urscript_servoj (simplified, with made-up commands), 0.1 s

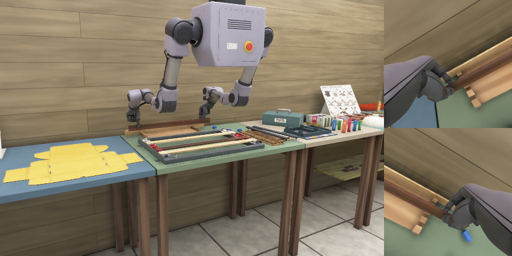R joints 16 -4 81 4 -61 2, 577 -204 81, -1 17 -98, 100 0 -1, 0, tips 15 38 123, 21 54 125, 5 43 65, -12 41 57, -27 39 53. L joints 15 3 82 11 -62 2, 573 258 82, -1 -16 -99, -100 -1 2, 0, tips 15 -38 124, 21 -54 125, 5 -44 65, -12 -41 58, -27 -39 53. Torso joints 731. Base. Camera -1124 770 462, 86 -45 -22, -46 -89 0
right: servoj([0.2776, -0.0782, 1.4210, 0.0751, -1.0636, 0.0397])
right: rq_move(255)
right: set_thumb([0.015, 0.038, 0.123])
right: set_index([0.021, 0.054, 0.125])
right: set_middle([0.005, 0.043, 0.065])
right: set_ring([-0.012, 0.041, 0.057])
right: set_little([-0.027, 0.039, 0.053])
left: servoj([0.2689, 0.0461, 1.4395, 0.1917, -1.0770, 0.0327])
left: rq_move(255)
left: set_thumb([0.015, -0.038, 0.124])
left: set_index([0.021, -0.054, 0.125])
left: set_middle([0.005, -0.044, 0.065])
left: set_ring([-0.012, -0.041, 0.058])
left: set_little([-0.027, -0.039, 0.053])
set_torso([0.731])
set_base([0.000, 0.000, 0.0000])

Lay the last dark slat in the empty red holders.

right: servoj([0.1925, -0.0739, 1.5755, 0.0772, -1.2522, 0.0519])
right: set_thumb([0.019, 0.065, 0.110])
right: set_index([0.019, 0.028, 0.109])
right: set_middle([0.005, 0.044, 0.063])
right: set_ring([-0.011, 0.041, 0.057])
right: set_little([-0.027, 0.039, 0.052])
left: servoj([0.1854, 0.0416, 1.5861, 0.1823, -1.2547, 0.0608])
left: set_thumb([0.019, -0.066, 0.110])
left: set_index([0.019, -0.025, 0.109])
left: set_middle([0.005, -0.044, 0.064])
left: set_ring([-0.012, -0.042, 0.056])
left: set_little([-0.027, -0.039, 0.052])
